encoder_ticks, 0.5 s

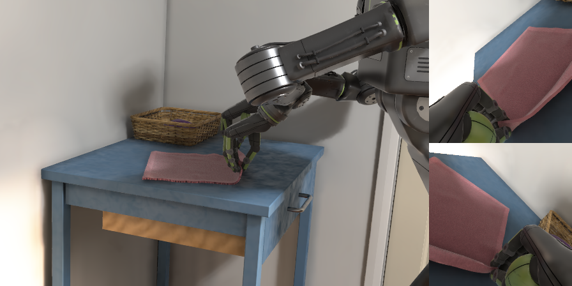R joints -19 49 1 125 26 -61 32, 378 -334 843, 5 1 -100, 100 -4 5, 0, tips 15 34 123, 22 48 125, 4 46 124, -13 47 121, -27 49 109. L joints 66 4 -106 108 21 -89 102, 364 -92 844, 6 -1 -100, -98 18 -7, 0, tips 16 -33 123, 21 -47 125, 4 -43 124, -12 -47 122, -28 -49 110. Torso joints 463. Base. Camera 380 1220 1174, 3 -98 -21, -100 -4 6
1838,2601,2055,3474,2348,1352,2416,0,15,34,123,22,48,125,4,46,124,-13,47,121,-27,49,109,2799,2096,837,3272,2288,1034,3208,0,16,-33,123,21,-47,125,4,-43,124,-12,-47,122,-28,-49,110,463,0,0,2048

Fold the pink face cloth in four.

2108,2593,1955,3402,2399,1234,2403,0,21,76,100,17,24,111,5,35,118,-13,47,121,-27,50,109,2891,2133,917,3212,2376,1111,3102,0,21,-74,101,18,-24,111,5,-35,118,-12,-46,121,-28,-49,110,462,0,0,2048
